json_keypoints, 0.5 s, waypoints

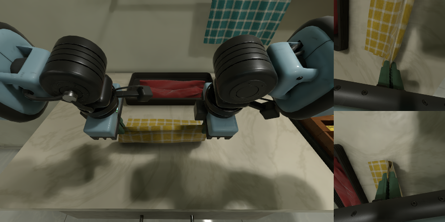R 466 -105 900, 27 -1 -96, -96 1 -27, 3. L 465 126 898, 27 0 -96, -96 0 -27, 3. Base. Head 0 45. Camera 228 0 1201, 71 0 -71, 0 -100 0
{"right": {"points": [433.2, -103.6, 1015.0, 477.2, -104.7, 902.8, 454.8, -104.4, 896.4]}, "left": {"points": [432.5, 125.3, 1013.8, 453.8, 125.7, 895.1, 476.2, 125.6, 901.4]}, "base": [0.0, 0.0, 0.000], "head": [0.001, 0.785]}

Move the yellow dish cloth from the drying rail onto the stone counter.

{"right": {"points": [374.4, -103.8, 964.3, 422.6, -104.7, 853.7, 397.7, -104.4, 845.9]}, "left": {"points": [374.2, 126.2, 962.9, 397.4, 126.4, 844.4, 422.1, 126.3, 852.1]}, "base": [-0.1, 0.0, 0.000], "head": [0.001, 0.783]}
